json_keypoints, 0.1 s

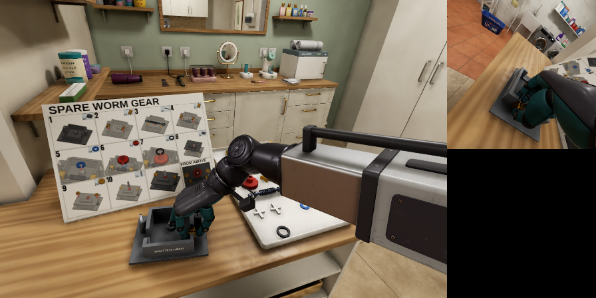R 407 516 874, -2 5 -100, -19 98 5, 20, tips 14 29 122, 24 64 123, 6 64 123, -8 29 68, -18 31 59. Base. Camera 62 438 1297, 87 3 -50, 6 -100 4
{"arm": {"points": [408.7, 510.4, 993.4, 410.6, 496.8, 872.5, 402.8, 535.9, 874.6], "thumb": [14.4, 29.1, 121.9], "index": [24.0, 63.6, 122.5], "middle": [6.1, 64.5, 122.7], "ring": [-7.7, 29.1, 67.7], "little": [-17.6, 30.9, 59.3]}, "base": [0.0, 0.0, 0.000]}

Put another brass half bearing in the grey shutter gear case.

{"arm": {"points": [409.2, 511.0, 1003.0, 411.2, 496.6, 882.1, 403.1, 537.3, 884.2], "thumb": [14.5, 28.8, 122.0], "index": [23.9, 64.9, 122.6], "middle": [6.1, 65.8, 122.7], "ring": [-8.3, 30.0, 71.6], "little": [-17.4, 31.0, 65.4]}}
